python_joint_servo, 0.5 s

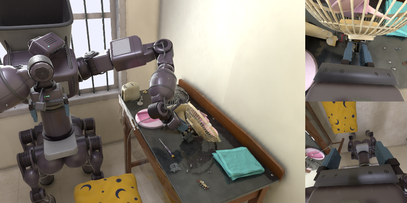R joints 121 42 -51 106 -78 112 -86, 592 17 1104, 0 0 -100, 0 -100 0, 94. L joints -54 116 63 111 54 -90 128, 598 567 906, 8 76 -65, 99 -12 -2, 22. Torso joints 106. Camera 1351 63 1591, -77 35 -53, 39 92 4
right.servo_j([2.107, 0.725, -0.898, 1.842, -1.369, 1.955, -1.502])
right.gripper.move(0.094)
left.servo_j([-0.944, 2.025, 1.104, 1.932, 0.938, -1.571, 2.233])
left.gripper.move(0.022)
torso.move(0.106)

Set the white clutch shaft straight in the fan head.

left.servo_j([-0.832, 2.079, 0.908, 1.819, 0.987, -1.492, 2.273])
left.gripper.move(0.085)
